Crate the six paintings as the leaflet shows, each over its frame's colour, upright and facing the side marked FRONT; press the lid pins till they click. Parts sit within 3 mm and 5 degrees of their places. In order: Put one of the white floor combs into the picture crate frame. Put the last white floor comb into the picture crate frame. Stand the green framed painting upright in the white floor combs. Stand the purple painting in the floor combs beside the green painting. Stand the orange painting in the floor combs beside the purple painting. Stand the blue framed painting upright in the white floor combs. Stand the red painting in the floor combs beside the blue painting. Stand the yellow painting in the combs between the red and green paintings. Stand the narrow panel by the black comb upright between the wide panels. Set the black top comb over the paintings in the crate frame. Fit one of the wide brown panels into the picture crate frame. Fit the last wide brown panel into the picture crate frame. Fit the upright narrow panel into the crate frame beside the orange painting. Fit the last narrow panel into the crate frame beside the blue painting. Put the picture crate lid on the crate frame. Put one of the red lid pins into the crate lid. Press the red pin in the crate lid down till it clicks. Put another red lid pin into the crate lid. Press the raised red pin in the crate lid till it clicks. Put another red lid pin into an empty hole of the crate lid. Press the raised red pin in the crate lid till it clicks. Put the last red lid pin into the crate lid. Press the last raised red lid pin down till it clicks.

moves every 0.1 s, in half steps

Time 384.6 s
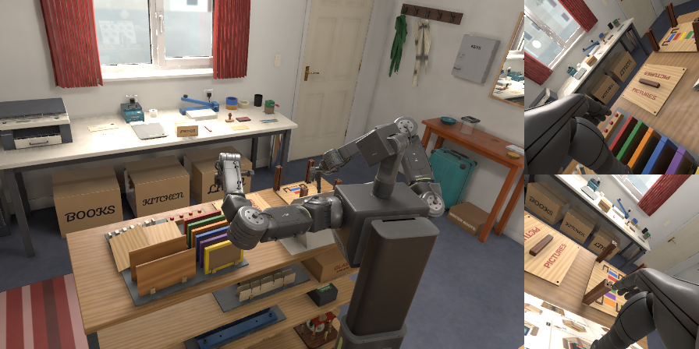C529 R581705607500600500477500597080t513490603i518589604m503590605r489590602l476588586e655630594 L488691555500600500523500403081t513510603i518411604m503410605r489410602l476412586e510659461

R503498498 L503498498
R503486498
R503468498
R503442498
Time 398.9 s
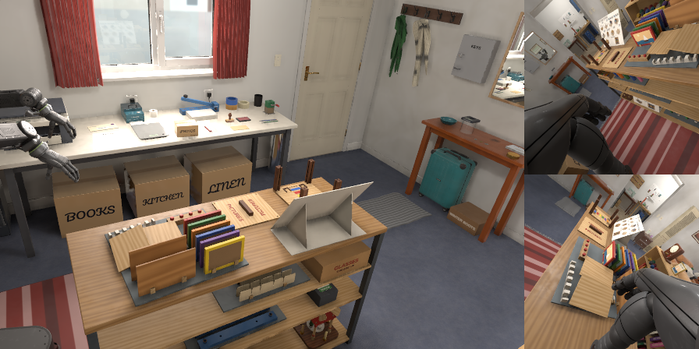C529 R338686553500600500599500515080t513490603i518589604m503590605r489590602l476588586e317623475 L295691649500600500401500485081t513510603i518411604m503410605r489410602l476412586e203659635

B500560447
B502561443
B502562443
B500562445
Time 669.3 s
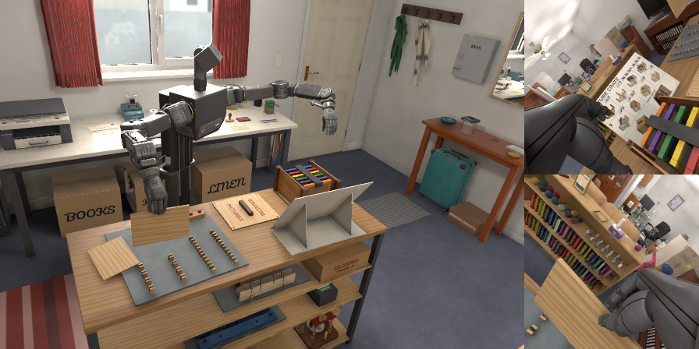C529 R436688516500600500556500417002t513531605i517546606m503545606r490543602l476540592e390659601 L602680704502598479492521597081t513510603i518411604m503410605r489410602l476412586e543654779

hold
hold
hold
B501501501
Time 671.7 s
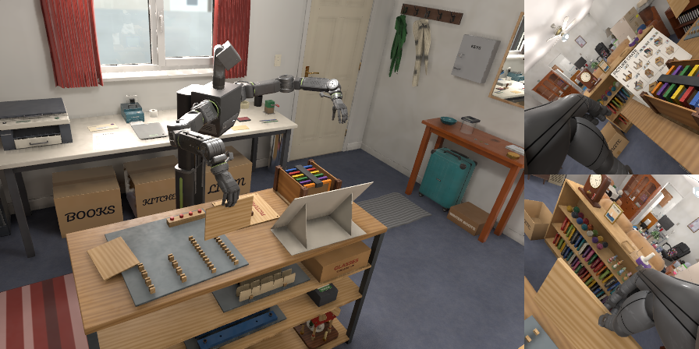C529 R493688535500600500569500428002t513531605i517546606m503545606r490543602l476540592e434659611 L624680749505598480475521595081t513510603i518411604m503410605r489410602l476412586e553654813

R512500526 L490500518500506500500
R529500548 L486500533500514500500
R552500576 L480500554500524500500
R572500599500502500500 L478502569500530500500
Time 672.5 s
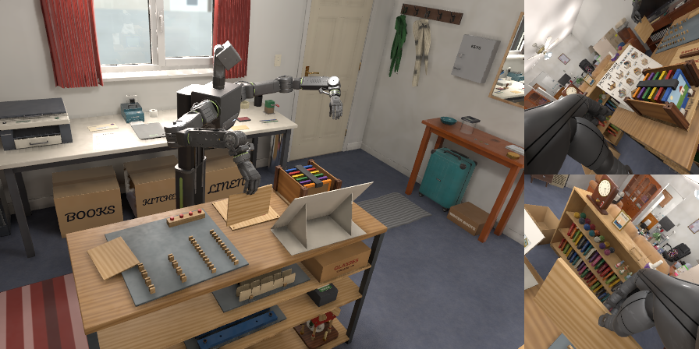C529 R513688560500600500568500427002t513531605i517546606m503545606r490543602l476540592e430661611 L620680763501598479496521598081t513510603i518411604m503410605r489410602l476412586e552656816

R590504623502502499500
R591502622e546470497
R591502622e555462497
R591502622502502499500
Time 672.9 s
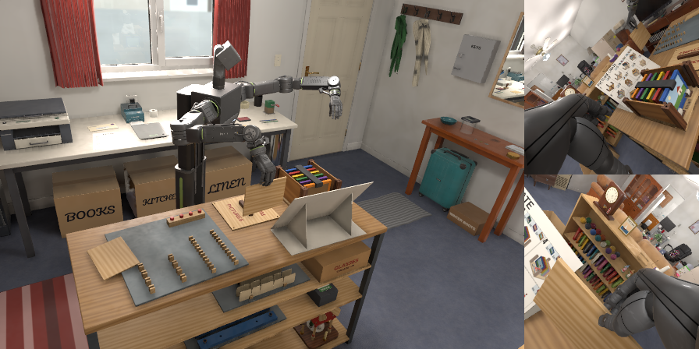C529 R528689579500600500568500426002t513531605i517546606m503545606r490543602l476540592e436658610 L620680763501598479497521598081t513510603i518411604m503410605r489410602l476412586e552656816

R591502622
R591502622502502499500
R593502621
R592504619502502499500e599456516
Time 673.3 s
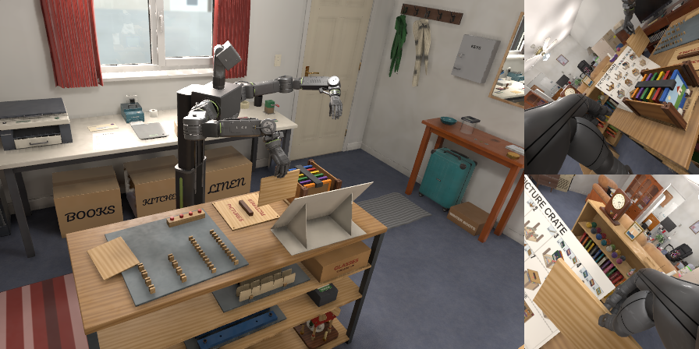C529 R543689598500600500567500425002t513531605i517546606m503545606r490543602l476540592e449652611 L620680763501598479497521598081t513510603i518411604m503410605r489410602l476412586e552656816

R594504618e606456524
R594504618502502499500e608448534
R594502618e613446545
R595502617502502499500e616454553
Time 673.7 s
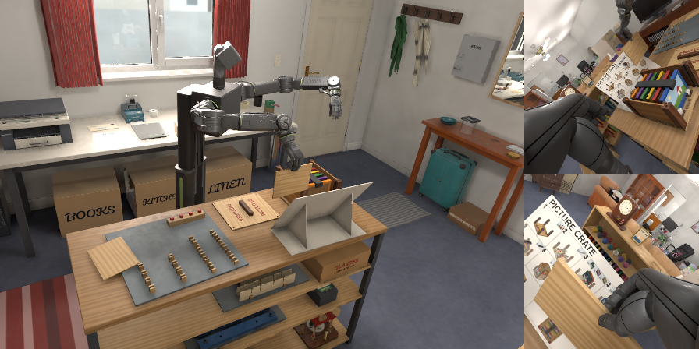C529 R559690617500600501566501425002t513531605i517546606m503545606r490543602l476540592e466644615 L620680763501598479497521598081t513510603i518411604m503410605r489410602l476412586e552656817

R596502614e616456565 L495500503
R596504614501502497500e619460575
R598504613501504497500e617470584
R599502612e616484589
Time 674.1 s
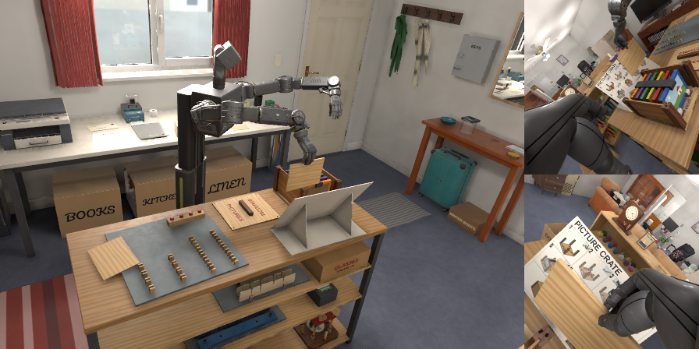C529 R575690634501600501565500424002t513531605i517546606m503545606r490543602l476540592e484638626 L620680764501598479497521598081t513510603i518411604m503410605r489410602l476412586e552656817

R603504610503504498500e613498596
R603506607e610510603
R599508597502504496500e599520605
R591512584e591530603
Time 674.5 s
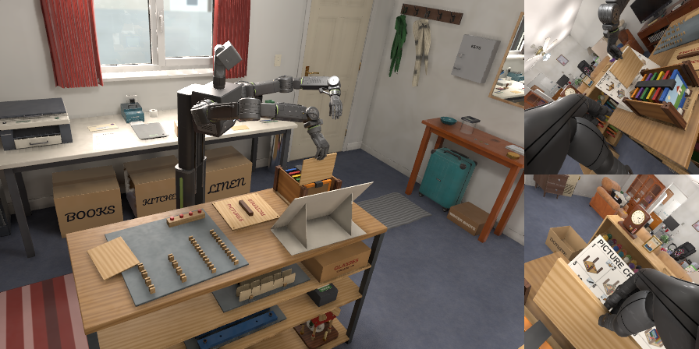C529 R592691651501600502563501422002t513531605i517546606m503545606r490543602l476540592e502639641 L620680764501598479497521598081t513510603i518411604m503410605r489410602l476412586e551655817

R569516562e567528585
R546518542501502497500e545526561
R523516521
hold
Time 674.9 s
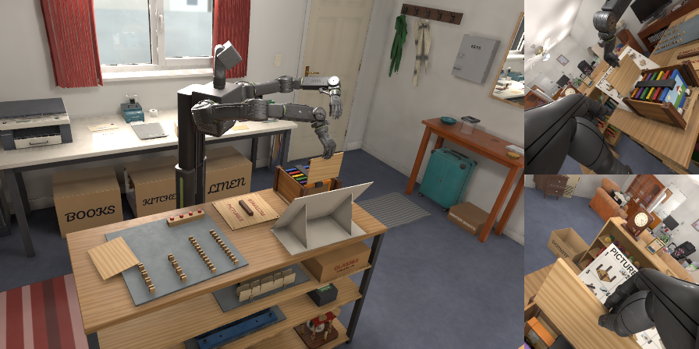C529 R600693658502600503562501422002t513531605i517546606m503545606r490543602l476540592e511642652 L620680764501598479497521598081t513510603i518411604m503410605r489410602l476412586e551656817

hold
hold
hold
hold
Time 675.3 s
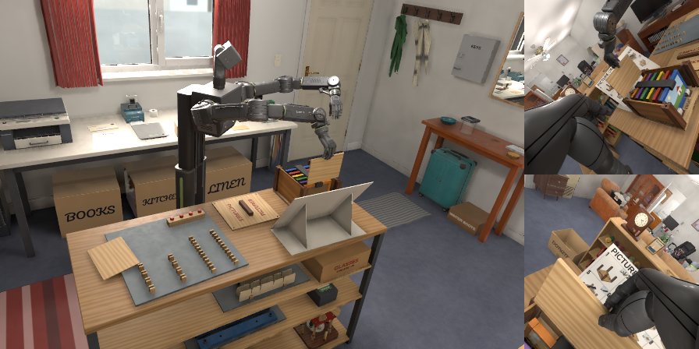C529 R601694658502600503562501422002t513531605i517546606m503545606r490543602l476540592e511643652 L620680764501598479497521598081t513510603i518411604m503410605r489410602l476412586e551656817

hold
R495500496
R493500493
R491500494
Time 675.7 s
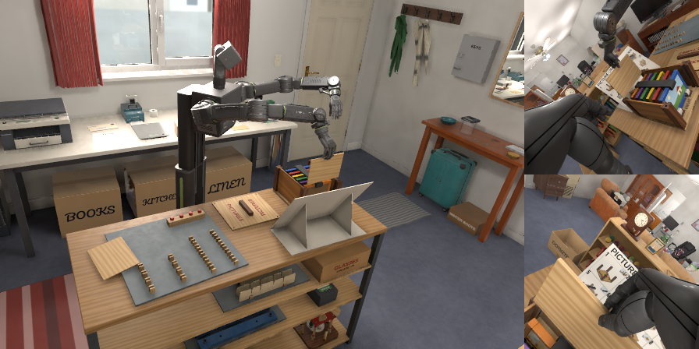C529 R600694658503600503562501422002t513531605i517546606m503545606r490543602l476540592e511643652 L620680764501598479497521598081t513510603i518411604m503410605r489410602l476412586e551656817

R492500495
hold
hold
R496510493501500497500
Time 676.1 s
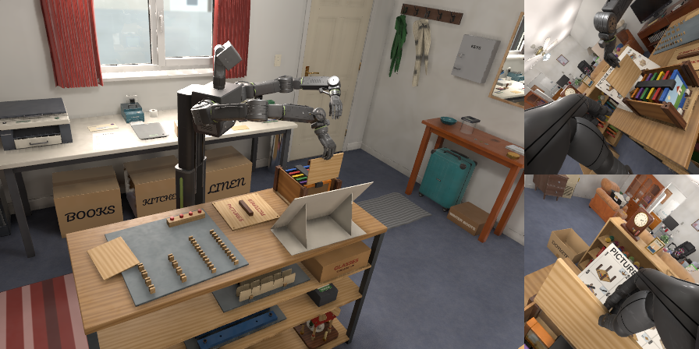C529 R600694657503600503562500422002t513531605i517546606m503545606r490543602l476540592e511643652 L620680764501598479497521598081t513510603i518411604m503410605r489410602l476412586e551656817

R494516487
R490518485
R488512486501500497500
R491506489
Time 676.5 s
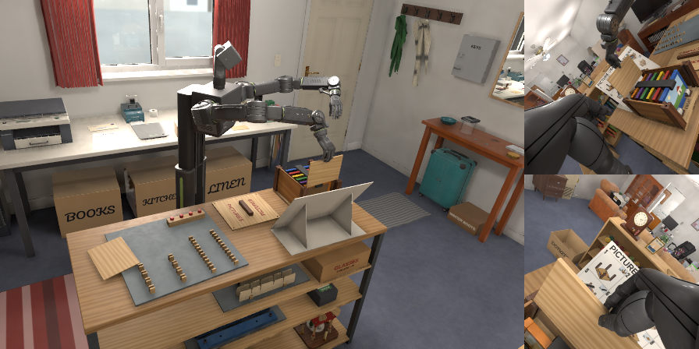C529 R599696655504600503562500422002t513531605i517546606m503545606r490543602l476540592e510644650 L620680764501598479497521598081t513510603i518411604m503410605r489410602l476412586e551656817

R495502492
R499500491
R501500490498498501500
R501502490
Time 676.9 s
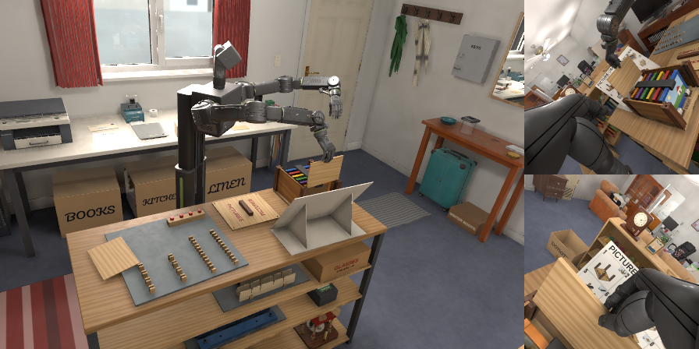C529 R600696654504600503563500422002t513531605i517546606m503545606r490543602l476540592e510644649 L620680764501598479497521598081t513510603i518411604m503410605r489410602l476412586e551656817

R499502491500496500500
R497502492
hold
R491502494
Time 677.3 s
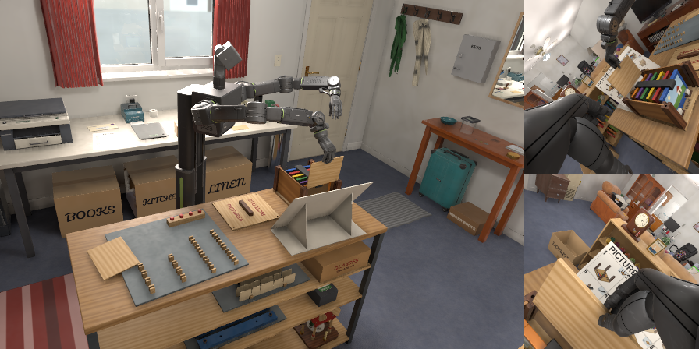C529 R600696653504600503564500423002t513531605i517546606m503545606r490543602l476540592e509644648 L620680764501598479497521598081t513510603i518411604m503410605r489410602l476412586e551656817

R486502497498502501500
hold
R490502499
R493500500500502500500
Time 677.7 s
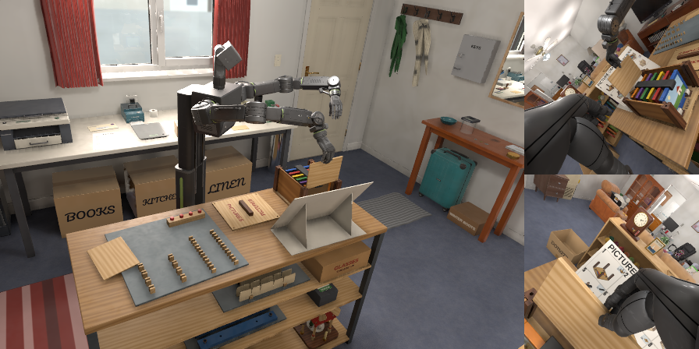C529 R599697653503600502563499422002t513531605i517546606m503545606r490543602l476540592e509644648 L620680764501598479497521598081t513510603i518411604m503410605r489410602l476412586e551656817

hold
hold
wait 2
R496502501t498509497r499500500
R496504501
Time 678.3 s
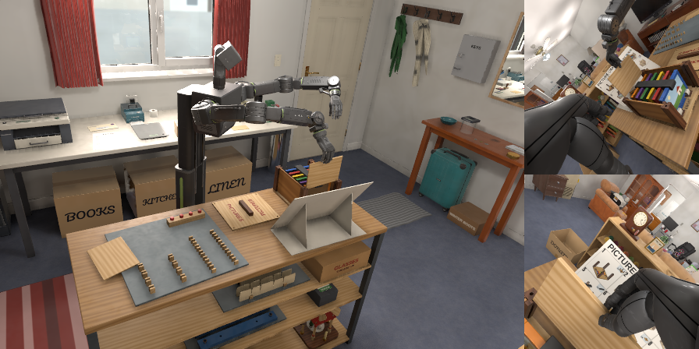C529 R599696653503600502562500422002t513531605i517546606m503545606r489543602l476540592e509644648 L620680764501598479497521598081t513510603i518411604m503410605r489410602l476412586e551656817

R496506501
R497510499498500501500
R497510499
R497508499
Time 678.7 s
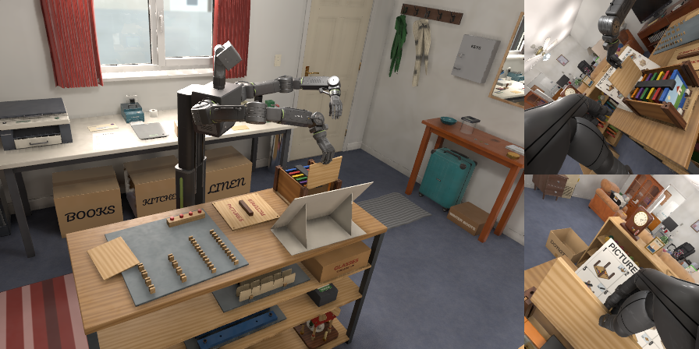C529 R599698653503600502563499422002t513531605i517546606m503545606r489544602l476540592e509645648 L620680764501598479497521598081t513510603i518411604m503410605r489410602l476412586e551656817

R497506499
hold
hold
hold
R496498501497500499500t499509497m501497498r501498499
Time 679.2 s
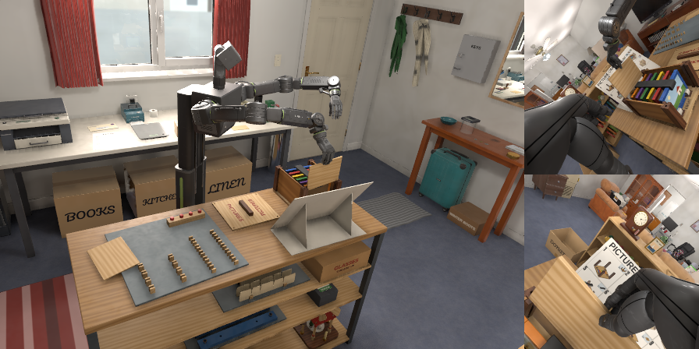C529 R599698653503600501562499422002t513531605i517546606m503545606r489544602l476540592e510645648 L620680764501598479497521598081t513510603i518411604m503410605r489410602l476412586e551656817

R494494502
R496492501495504503500
R497490499493506507500
R496492498
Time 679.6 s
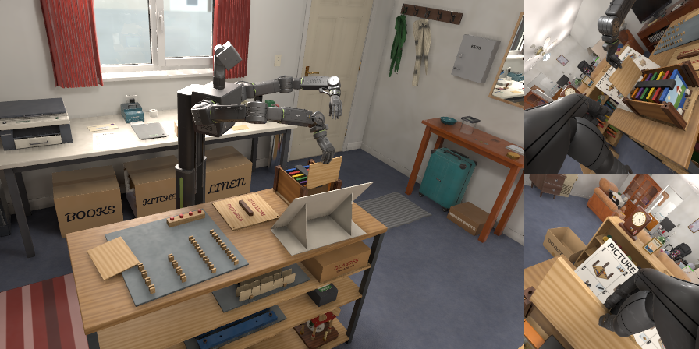C529 R599697653502600499561498421002t513531605i517546606m504545606r490543602l476540592e510644650 L620680764501598479497521598081t513510603i518411604m503410605r489410602l476412586e551656817

R496496498496502505500
hold
hold
R494500499
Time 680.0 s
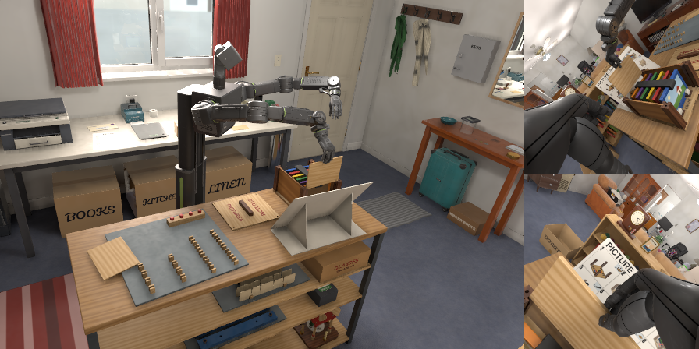C529 R599697653499600497561498420002t513531605i517546606m504545606r490543602l476540592e511644651 L620680764501598479497521598081t513510603i518411604m503410605r489410602l476412586e551656817

hold
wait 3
R494500499500498500500
hold
R494502499
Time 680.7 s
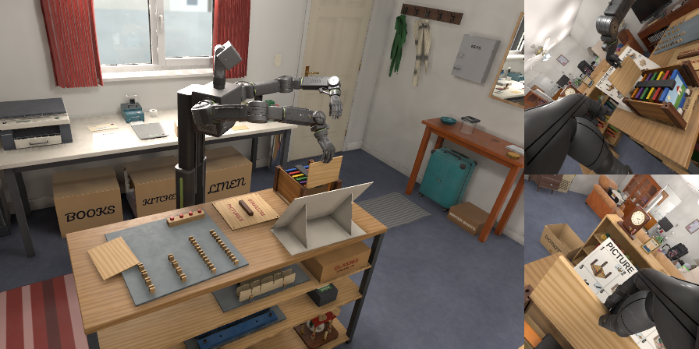C529 R599696653499600497561498421002t513531605i517546606m504545606r490543602l476540592e511644651 L620680764501598479497521598081t513510603i518411604m503410605r489410602l476412586e551656817

R496504501
R496506501t500509497m500497499
R497508499498500501500
R497510499
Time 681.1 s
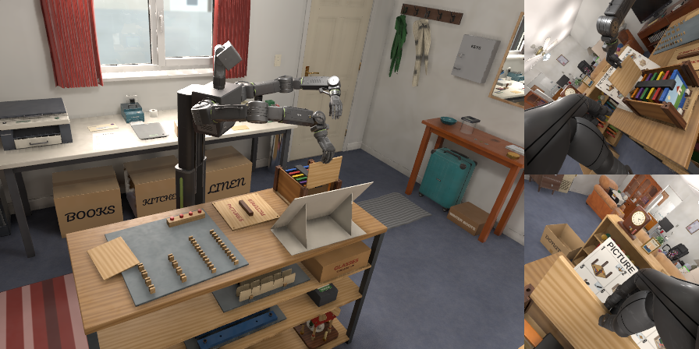C529 R599697654499600497561498421002t513531605i517546606m504545606r490543602l476540592e511645651 L620680764501598479497521598081t513510603i518411604m503410605r489410602l476412586e551656817

R497508499
hold
hold
hold
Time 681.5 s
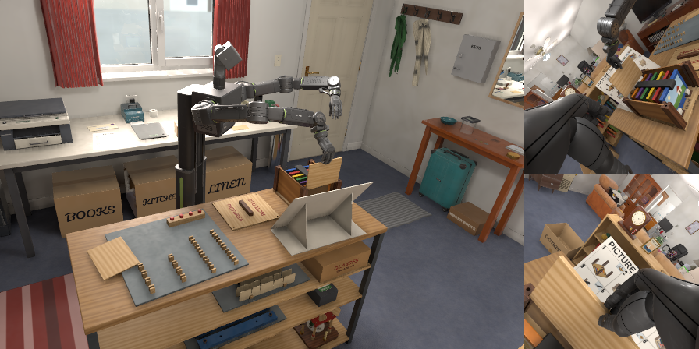C529 R599698654499600497561498421002t513531605i517546606m504545606r490543602l476540592e511645651 L620680764501598479497521598081t513510603i518411604m503410605r489410602l476412586e551656817

R498512504497500502500
R500524507495500503500
R499548510493500504500
R501570509492500503500e521532525
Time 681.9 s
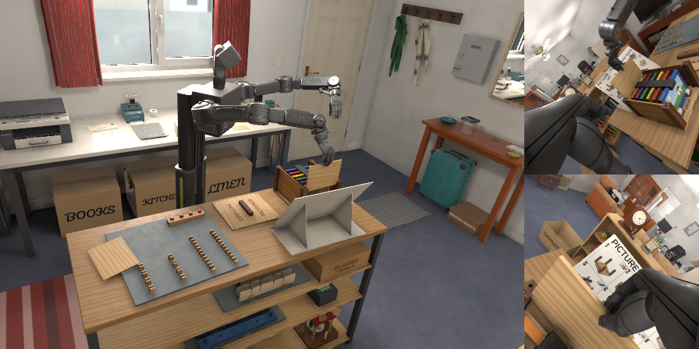C529 R599703655497600494561497421002t513531605i517546606m504545606r490543602l476540592e513647653 L620680764501598479497521598081t513510603i518411604m503410605r489410602l476412586e551656817

R500594507e523542524
R498608504496500501500
R496610501
R494600499
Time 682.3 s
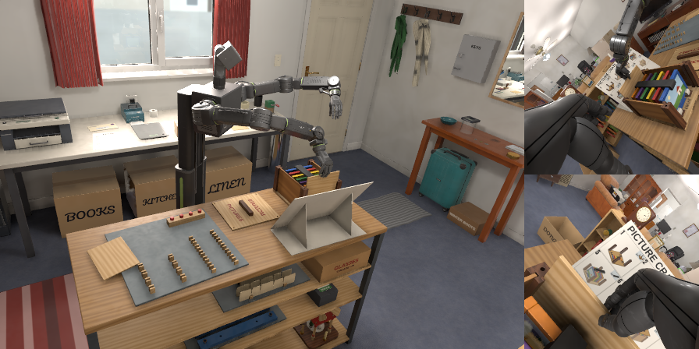C529 R600719655496600491561496421002t513531605i517546606m504545606r490543602l476540592e516654656 L620680764501598479497521598081t513510603i518411604m503410605r489410602l476412586e551656817

R494578499
R496560501
R496542501
R494530499
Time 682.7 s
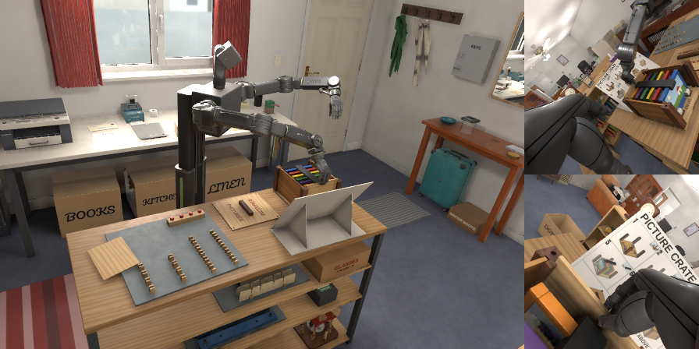C529 R600729655496600492561496421002t513531605i517546606m504545606r490543602l476540592e517661657 L620680764501598479497521598081t513510603i518411604m503410605r489410602l476412586e551656817

R494518499
hold
hold
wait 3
R498500497t500507498i500496498m500498499r500499500
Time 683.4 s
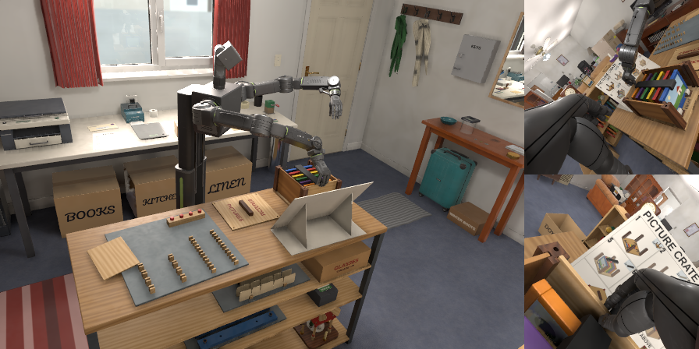C529 R599730655496600491561496421002t513531605i517546606m504545606r490543602l476540592e517662657 L620680764501598479497521598081t513510603i518411604m503410605r489410602l476412586e551656817

R499500496t500502500i500498500m500499500r500499500
Rt500499500i500501500m500501500r500501500l500501500
R498498497t500499500i500501500m500502500r500502500l500502500
R498486497t500499500i500502500m500502500r500503500l500503500
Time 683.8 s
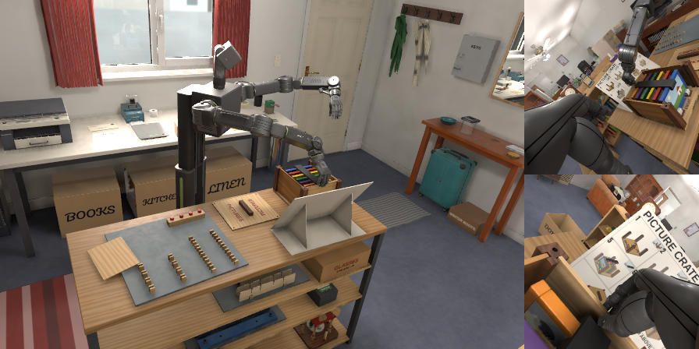C529 R600730655496600492561496421004t513529605i518547606m504545606r490544602l477541592e517663657 L620680764501598479497521598081t513510603i518411604m503410605r489410602l476412586e551656817

R496468498t500498500i500503500m500503500r500503500l500503500
R496442498t500496500i500506500m500506500r500506500l500506500
R496418501t500499499i500501499m500503499r500503500l500507500
R496394501t500495499i500505499m500506499r500508500l500513500
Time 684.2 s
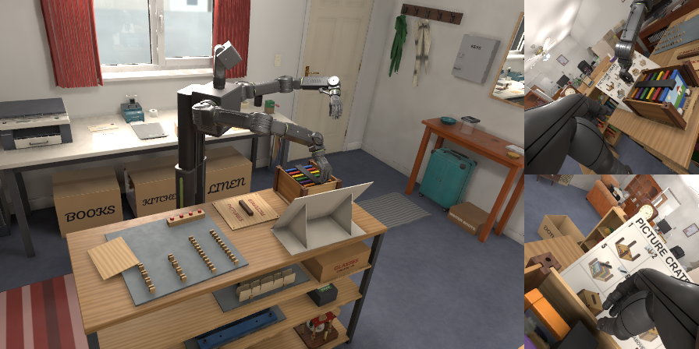C529 R600723655496600491561496421012t513526605i518551606m504550606r490549602l477547592e516658656 L620680764501598479497521598081t513510603i518411604m503410605r489410602l476412586e551656817

R494382502t500491500i500509500m500510500r500510500l500515500
R494388502t499492500i500510500m500510500r500511500l500512500e489440502
R494406502l500507500
R494438499t500498500
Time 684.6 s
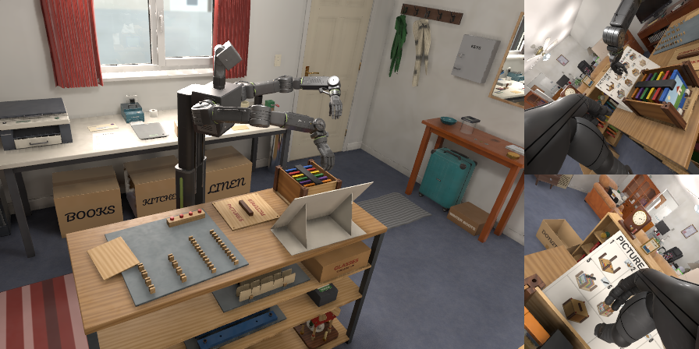C529 R600705655496600491561496421028t513519605i518560605m504560605r490560602l477562592e514649655 L620680764501598479497521598081t513510603i518411604m503410605r489410602l476412586e551656817

hold
hold
hold
hold
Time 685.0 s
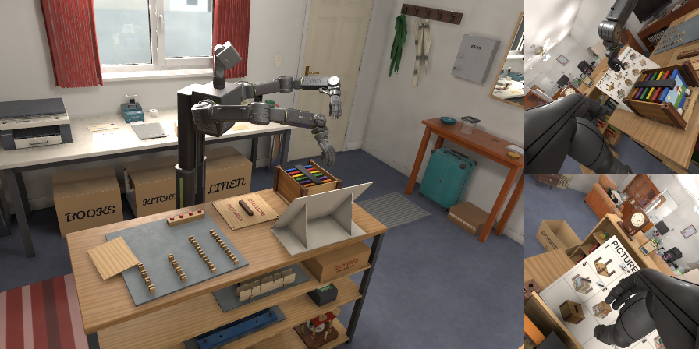C529 R600701655496600492561496421030t513518605i518561605m504561605r490561602l477562592e514647655 L620680764501598479497521598081t513510603i518411604m503410605r489410602l476412586e551656817

hold
hold
B497495497
B493487492
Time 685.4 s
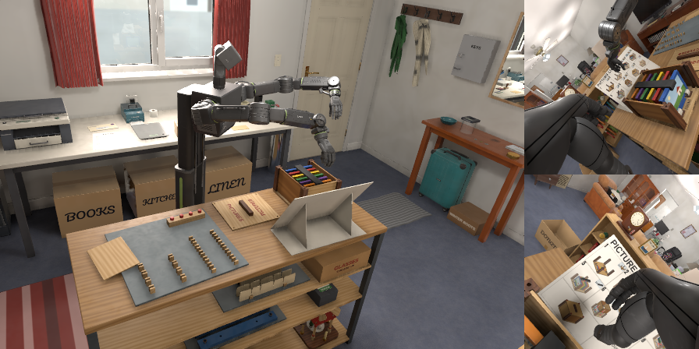C529 R598701654496600491561496421030t513518605i518561605m504561605r490561602l477562592e513647654 L620680763500598479497521598081t513510603i518411604m503410605r489410602l476412586e551655816

B487478486
B482470480
L486496490 B477462475
B473455471
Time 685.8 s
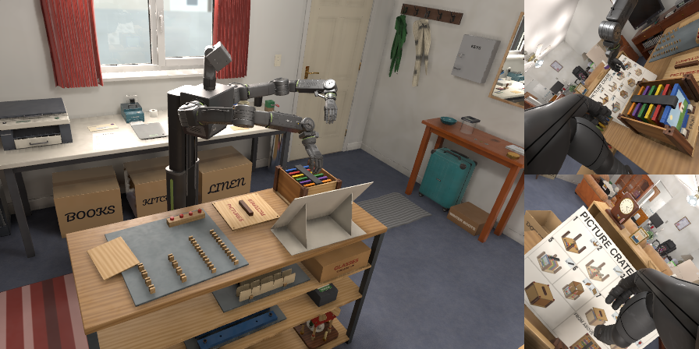C529 R579701633495600492556496417030t513518605i518561605m504561605r490561602l477562592e496647640 L607680740499598479504521598081t513510603i518411604m503410605r489410602l476412586e544655802

B470450468
B468446466
B466444464
B465443463
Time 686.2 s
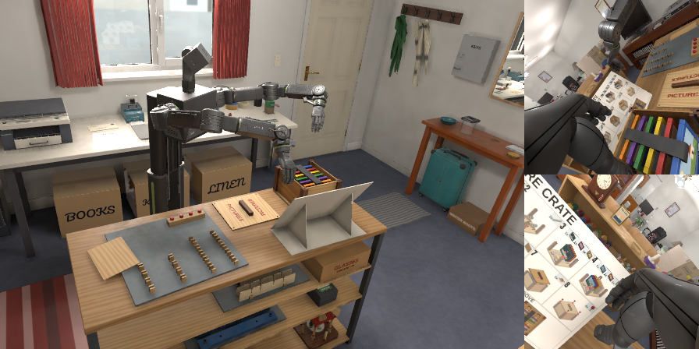C529 R544701603495600492546496412030t513518605i518561605m504561605r490561602l477562592e464647620 L584680706497598479514521597081t513510603i518411604m503410605r489410602l476412586e528655775

R494500502 B466444463
B467446465
B469449467
B472454470
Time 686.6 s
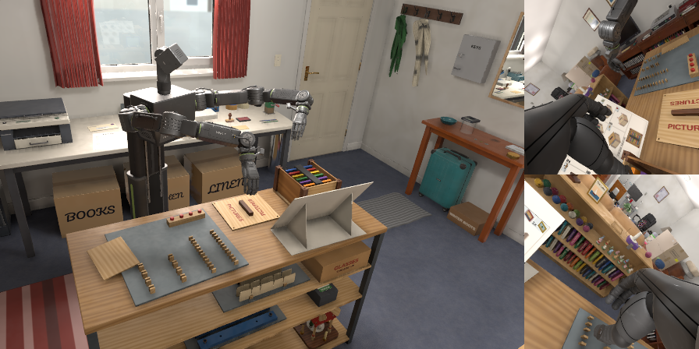C529 R507701577494600493537496407030t513518605i518561605m504561605r490561602l477562592e429647602 L557680675495598480524521595081t513510603i518411604m503410605r489410602l476412586e509656749

B476460474
B480467478
B485474484
B491483490
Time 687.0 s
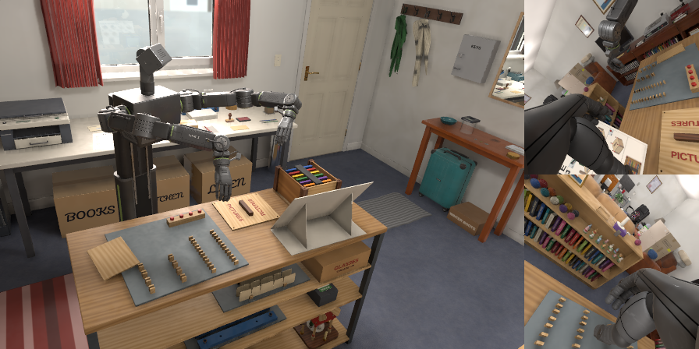C529 R484701564494600494531496405030t513518605i518561605m504561605r490561602l477562592e406647593 L540679659494598480530521593081t513510603i518411604m503410605r489410602l476412586e495656733

B496492495
B499495496
B499489493
B499478488
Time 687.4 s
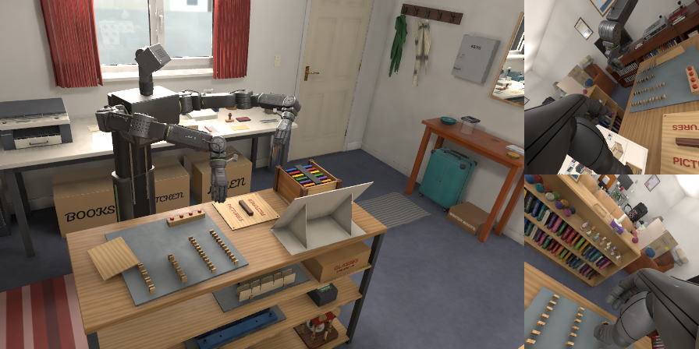C529 R481701561493599493530495405030t513518605i518561605m504561605r490561602l477562592e400647590 L539681655493598480532522592081t513510603i518411604m503410605r489410602l476412586e492656728

B498466482
B497457477
B496449472
B495443469
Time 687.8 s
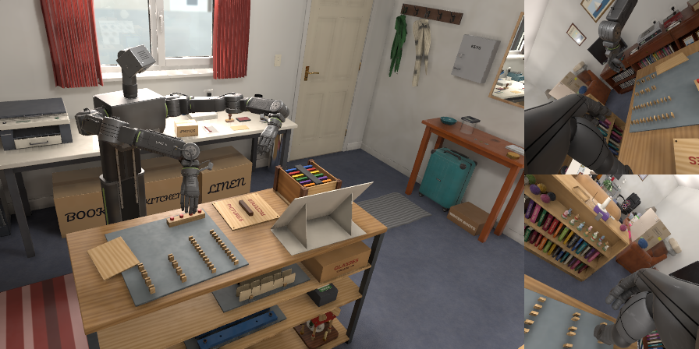C529 R454701537493600494522496403030t513518605i518561605m504561605r490561602l477562592e380647575 L519680626492598481539521590081t513510603i518411604m503410605r489410602l476412586e482655708

B494438466
B494436464
B494434463
B494434463
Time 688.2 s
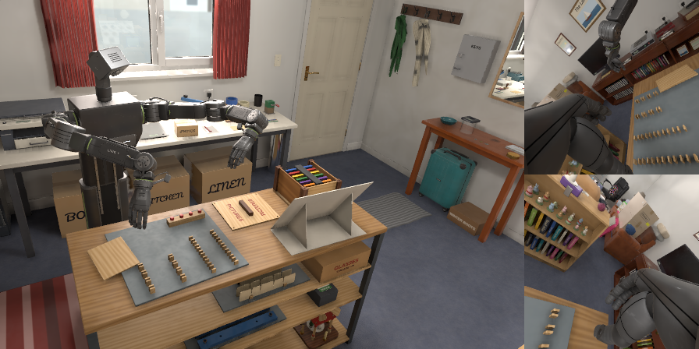C529 R416701510492600495511496401030t513518605i518561605m504561605r490561602l477562592e347647556 L490680592490598482548521585081t513510603i518411604m503410605r489410602l476412586e462655677

B495436464
B495439466
B495444470
B496451473
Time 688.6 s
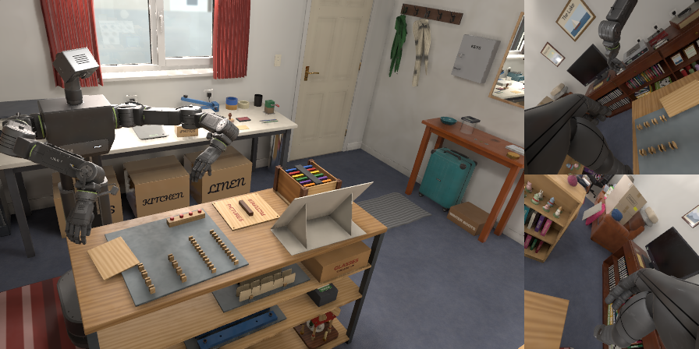C529 R378701487492600496502496400030t513518605i518561605m504561605r490561602l477562592e313647540 L459680562488598483556521580081t513510603i518411604m503410605r489410602l476412586e440656648

B497459477
B498468482
B499478488
B499489494
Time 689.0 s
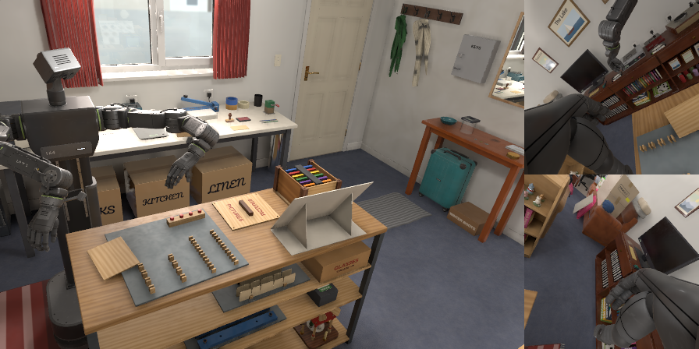C529 R358701478492600496497496400030t513518605i518561605m504561605r490561602l477562592e294647533 L443679548488598484560520577081t513510603i518411604m503410605r489410602l476412586e427656634

hold
hold
hold
hold
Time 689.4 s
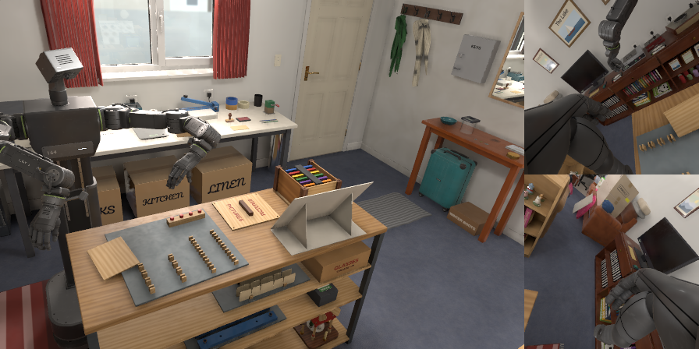C529 R360701479491600496497495400030t513518605i518561605m504561605r490561602l477562592e293647533 L445680550487598483560521577081t513510603i518411604m503410605r489410602l476412586e426656633

hold
hold
hold
hold
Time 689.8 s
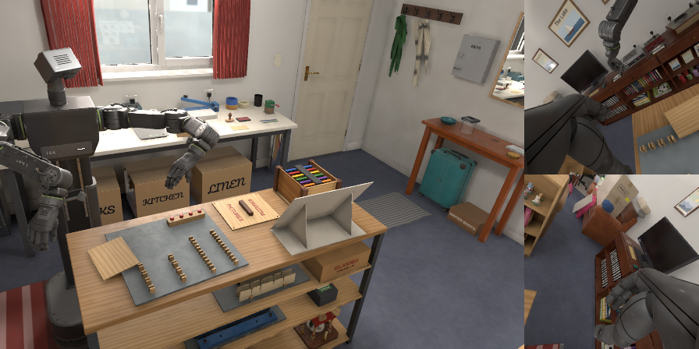C529 R359701479492600496497496400030t513518605i518561605m504561605r490561602l477562592e293647533 L444680549487598484560521577081t513510603i518411604m503410605r489410602l476412586e426656633

hold
hold
hold
hold
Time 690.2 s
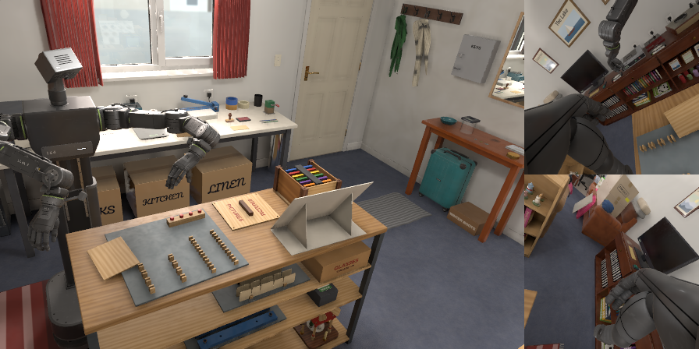C529 R359701479491600496497496400030t513518605i518561605m504561605r490561602l477562592e293647533 L445680549487598483560521577081t513510603i518411604m503410605r489410602l476412586e426656633

R496506501 L494504502
R497518502e506518501 L497518502e496514491
R497536502e506536501 L497536502e497532492
R497554502e506552501 L497556502e497548492
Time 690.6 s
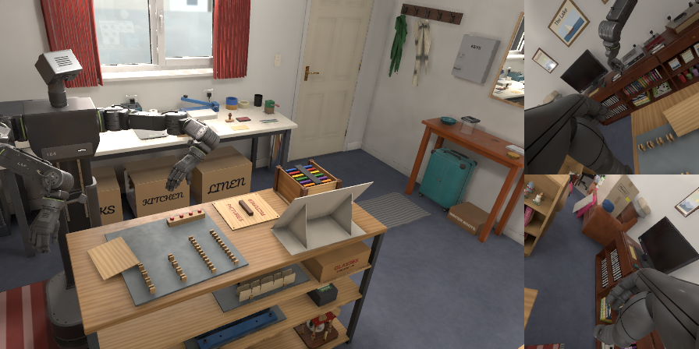C529 R359704479491600496497496400030t513518605i518561605m504561605r490561602l477562592e293649533 L444683549487598483560521577081t513510603i518411604m503410605r489410602l476412586e426658633

R497564502e506560501 L496564501e497556492
R496566501e506562501 L496566501e497558492
R497562502e504560502 L495560503e497558492
R497554502e504558502 L495554503e496556491
